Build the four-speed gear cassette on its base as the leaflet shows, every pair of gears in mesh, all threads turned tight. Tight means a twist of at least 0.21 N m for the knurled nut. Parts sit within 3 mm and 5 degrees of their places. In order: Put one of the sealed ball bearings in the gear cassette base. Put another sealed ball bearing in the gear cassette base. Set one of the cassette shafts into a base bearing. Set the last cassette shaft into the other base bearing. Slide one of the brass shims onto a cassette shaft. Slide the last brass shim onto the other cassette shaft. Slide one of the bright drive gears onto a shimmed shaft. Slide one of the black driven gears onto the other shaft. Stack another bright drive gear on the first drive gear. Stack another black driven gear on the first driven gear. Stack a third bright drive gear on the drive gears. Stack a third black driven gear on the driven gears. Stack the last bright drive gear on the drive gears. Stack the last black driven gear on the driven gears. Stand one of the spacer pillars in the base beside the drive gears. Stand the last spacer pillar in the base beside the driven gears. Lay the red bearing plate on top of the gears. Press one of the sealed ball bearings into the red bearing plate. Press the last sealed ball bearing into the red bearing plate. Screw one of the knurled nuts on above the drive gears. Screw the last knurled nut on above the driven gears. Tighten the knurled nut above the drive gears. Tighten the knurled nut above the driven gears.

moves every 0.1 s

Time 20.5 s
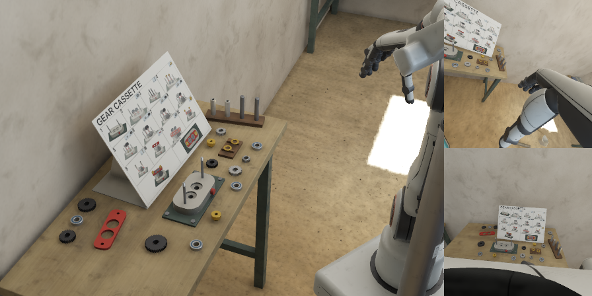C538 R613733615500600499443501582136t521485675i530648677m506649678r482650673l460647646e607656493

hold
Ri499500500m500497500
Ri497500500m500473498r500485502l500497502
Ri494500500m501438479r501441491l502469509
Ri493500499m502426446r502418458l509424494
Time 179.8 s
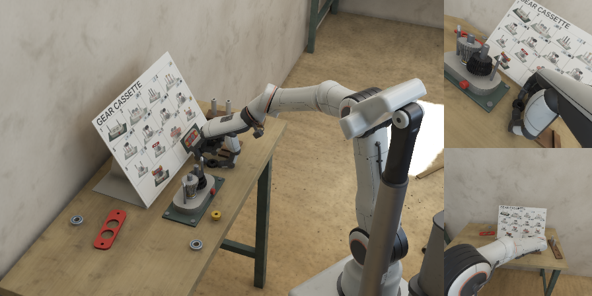C538 R492813625483598490403485521016t524540654i524592656m509561601r486557590l469556581e584710550

R500498499t501505499i501494498m500501498r500501498
R500495499
R501492500t500506498i501494498m500500498r500500498l500500498
R501488500t500507498i501493498m500500497r500501497l500501497
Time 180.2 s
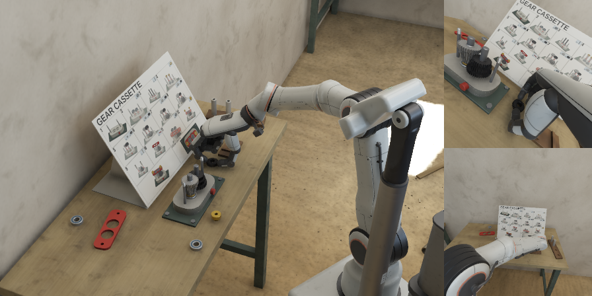C538 R492811625483598490403485521016t524540655i524592656m509562599r486558588l470557579e584710549

R501484499t500508497i501492497m500500496r500501496l500501497
R500474496m500500496r500501496l501501497
R498464491t501509497i502491496m500500496r499501496l501501497
R495457483t501510497i502490496m500501496l500501497
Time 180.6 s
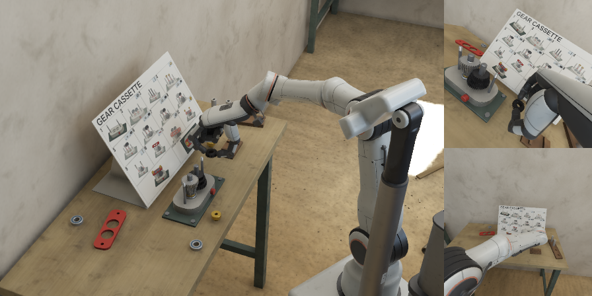C538 R491798622482598490404485521016t524540655i525592657m509563593r486559582l470558575e587708545

R493456475r499502498
R492461468500499500500t501511496i502489495r500501499
R490468463t501512496i502488495l501500500
R487475457m500500501r500500501l501500501
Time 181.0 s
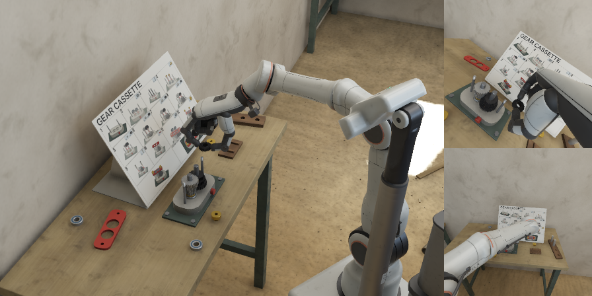C538 R486783608482598491403485521016t524540655i525592657m509563591r486560581l469559573e592706533

R487482455t501513495i502487494
R488492459
R491500467499499500500t501514495i502486494
R495506481
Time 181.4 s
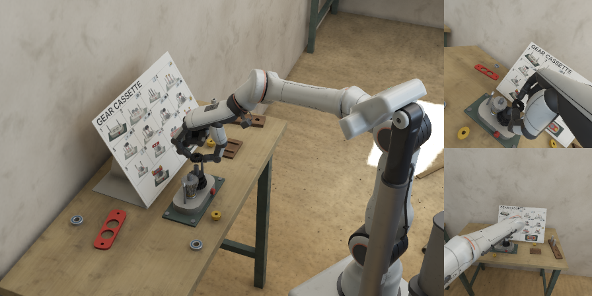C538 R482780593483598491403485520016t525540655i524592657m509563592r486560582l469559574e598705525

R499509493t501515494i503485493r500500499
R501507499m500500499l500500499
R501502501499500501500t501511496i502489495m500501498r500501497l500501498
Rt500508497i501491496m500501497
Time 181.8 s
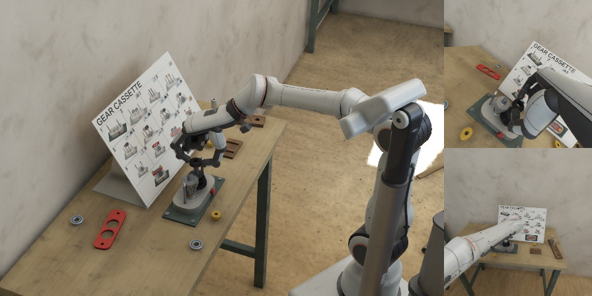C538 R481783591483598490403485520016t525540655i525592657m509564591r486560581l469559573e598705525

R501499500
hold
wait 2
R501501501501499501500
R501504502501498501500
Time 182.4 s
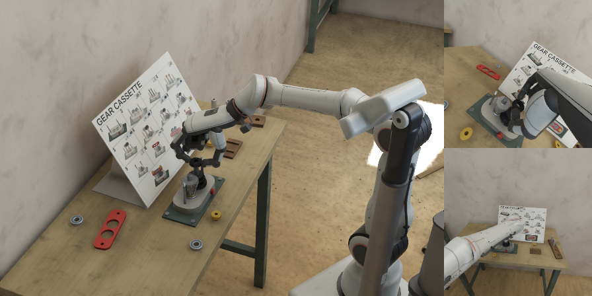C538 R481783591482598490403484520017t525540655i524592657m509564589r486561579l469560572e598705525

R501506502
R501507500
R501510499
R501513499
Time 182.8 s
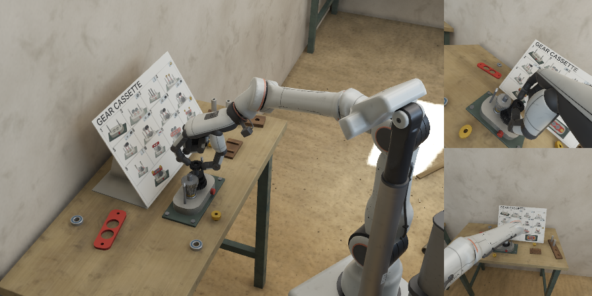C538 R481786591482598490403484518017t524540655i524592657m509564589r486561579l469560572e597705526

R500512499
R500509500
R501507500
R501505500
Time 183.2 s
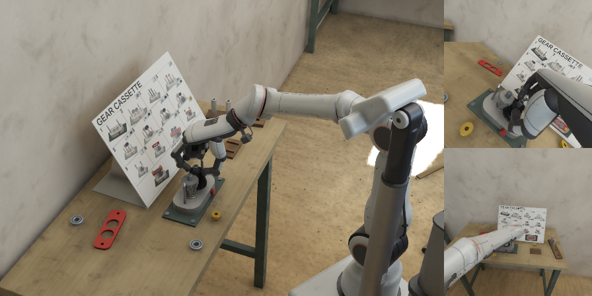C538 R481792591482598490403484518017t524540655i524592657m509564589r486561579l469560572e597705527

hold
R501500500
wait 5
R501499500t500504498i501496498
Rt500500501i500499500
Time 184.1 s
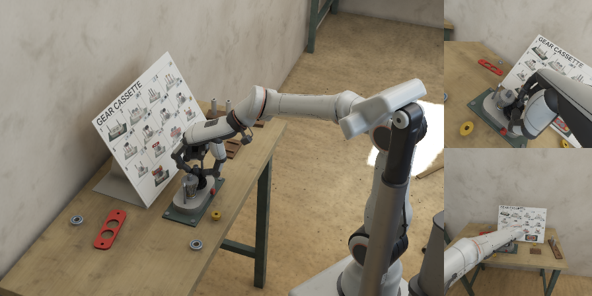C538 R481792591482598490403484518017t524540655i524592657m509564589r486561579l469560572e596705527

R501498500t500499500i500501500
R501497500t500498500i500502500
R501493500t500497500i500503500
R501487501t499497500i499504500m500499503r500499502l500499502
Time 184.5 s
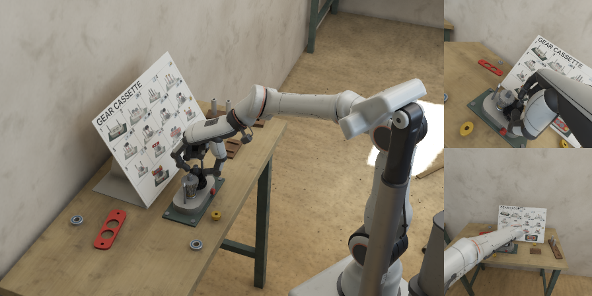C538 R481791591482598490403484518020t524538655i524594657m509564589r486561579l469560572e597705527

R502480509500502500500m500498509r500498506l501497504
R503476519500505499500i500501499m500497511r500498504l501497508
R505477533501507498500m500499510r500498508l500499505
R506481544501509497500t500501500m500500507r500499507l500500502
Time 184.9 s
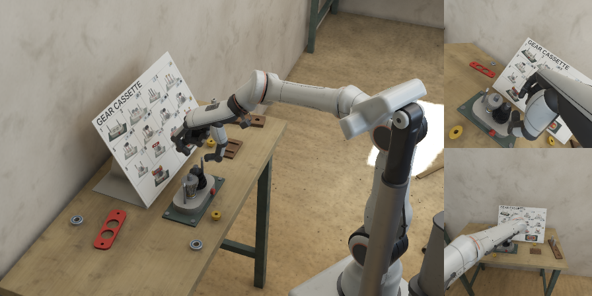C538 R482782600483598492404485525022t524536655i524596656m509561601r486558586l469557579e596705528

R506486548500509497500r500499506l501500502
R506488550501509497500m500500502l501500502
R506492550501509497500r500500503l501500502
R506493551502509498500m500500501l500500502
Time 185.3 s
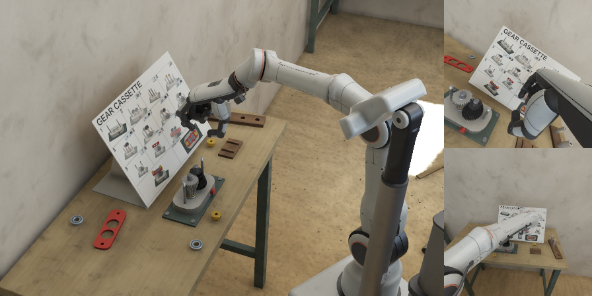C538 R485777622486599494408490538021t524537655i524596656m509562605r486557593l470557581e589707537

R507495551502509498500l500500502
R507495551502510497500
R506497550502510497500l501499501
R506499550502509498500l501499501
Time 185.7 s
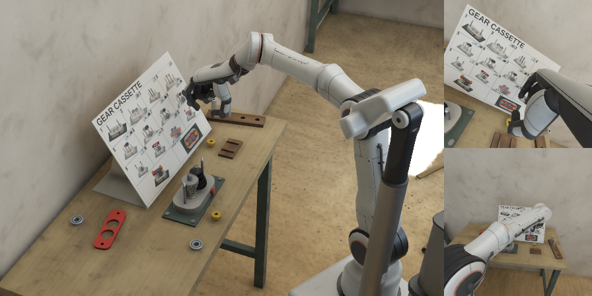C538 R488775644490599497414493550021t524537655i524596656m509562605r486557594l469556584e583710548

R506502551502509498500
R506504551502509498500l500500501
R506506550502509497500
R506508550502509497500
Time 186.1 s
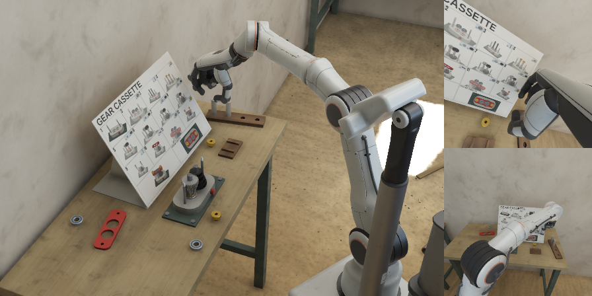C538 R491777667494600498421496561021t524537655i524596656m509562605r486557594l470556585e576717563

R505513548502509498500
R505519545502509498500
R504526535502509498500
R502530525502508498500
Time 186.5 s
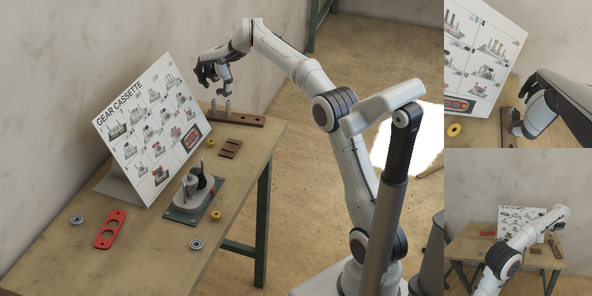C538 R493785687498600500430499571021t524537655i524596656m509562605r486557594l470556585e571726576

R501525513502505499500
R500517504
R500507499502501500500
hold
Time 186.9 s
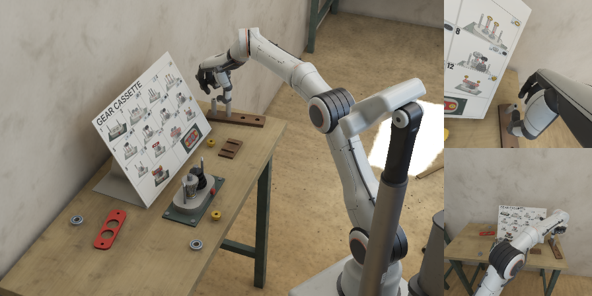C538 R494793690499600501433499575021t524537655i524596656m509562605r486557594l470556585e570728577

R500499499
hold
hold
hold
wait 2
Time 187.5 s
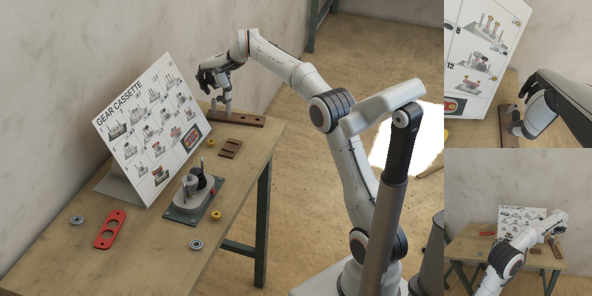C538 R493793690499600502434498575021t524537655i524596656m509562605r486557594l470556585e570728577

R501504499t500503500i500497500
R501508499t500505500i500495500
R501510499
R501508499500499500500i501496500
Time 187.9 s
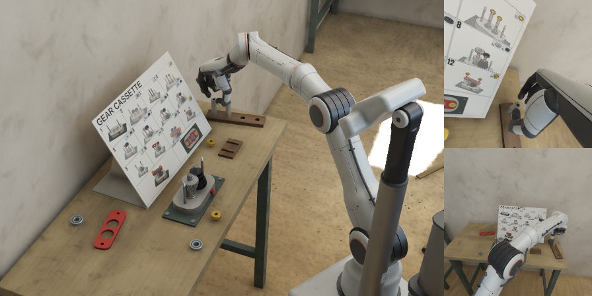C538 R493796690499600502434498575015t524541655i524592656m509562605r486557594l470556585e570728577

R501505499i500498500
Rt501502500
Rt500501499i500497499m500500499r500500499l500500499
Rt500501500i500499500m499500500l501500500
Rt500502499i500497499l501500499
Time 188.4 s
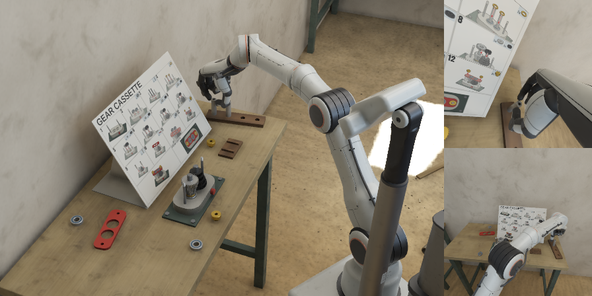C538 R494798690499600501433498574011t524543655i525589656m509561605r486557593l470556584e570728577

Rt501500500i500501500l500500501
Rt500504500i500496500
R500500499
Rt500504500
Rt500503500i500495500
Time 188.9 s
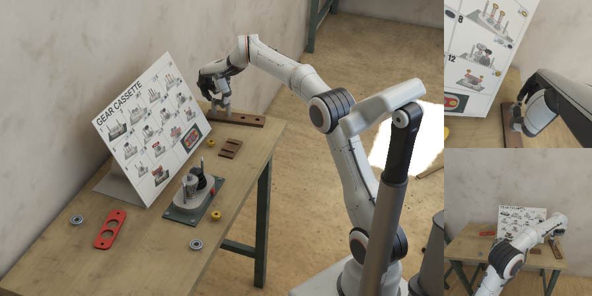C538 R493798690499600501433498574005t524547655i525586656m508561605r486557593l469556585e570728577

Rt500503500i501495500l501500500
Rt500499500i500499500
Rt501502498i501497498m500501499r500500499l500500498
Rt501507496i501493496m500500496r500500496l500500496
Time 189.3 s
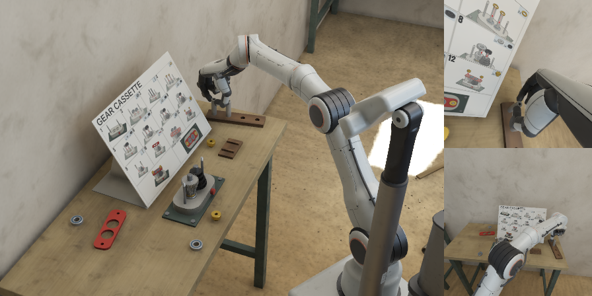C538 R493798690499600501433498574004t524548655i525585657m508561605r486557593l470556585e570728577

Rt501510495i501490495m501500495r500500496l501500496
R501497500t501509496m500500495r500500496l501501496
R501493499t501510497i502490496m500500496r500500496l501501496
R501487499m500500496r500500496
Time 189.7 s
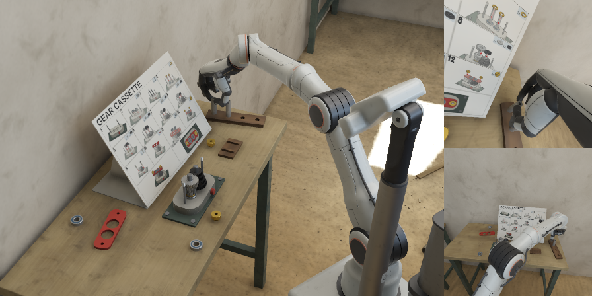C538 R493797690499600502433498574002t525549654i526583656m509562598r486557587l470557579e570728577

R500479494500499500500t501510496m500500496r500501496l500501497
R498470485500497500500m500500496r499501496l500501497
R496467472500496500500m500500496r499501496l500501497
R495470460500495500500m500501496l500501497
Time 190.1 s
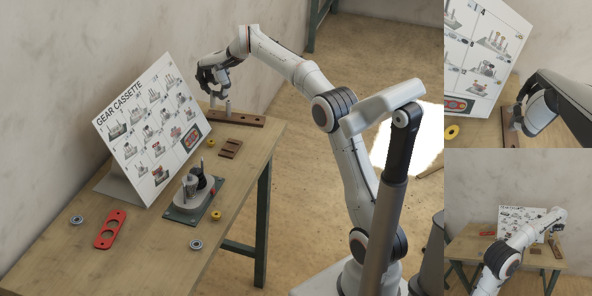C538 R492786684499600502431498572002t525549654i526583656m509562593r486558582l469558575e571724572

R494475453499495500500r500502498
R493479450499495500500m500502498r500502498l500501498
R492484449499494499500
R492486448499494499500r499502499
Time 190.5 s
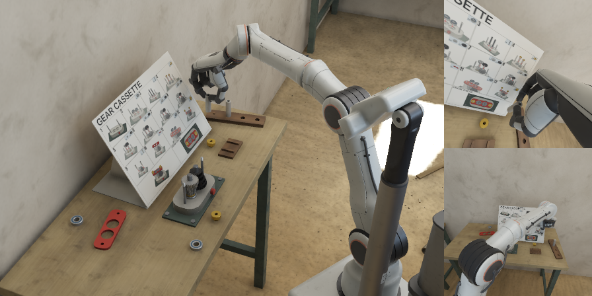C538 R489777662498600502425498566003t525549654i526583656m509564589r486560580l469559572e576714558

R493487448499495500500
R493488447499495500500
R492489448499494500500
R492491447498494500500
